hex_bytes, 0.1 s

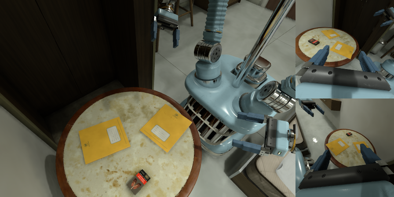R 71 444 620, -5 41 -91, -90 -41 -13, 94. L 292 513 256, -87 29 41, 42 -4 91, 94. Camera 1218, 0 81 59, 100 0 0

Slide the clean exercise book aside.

7FE7F98028018017FF0008058027F98017FF801000
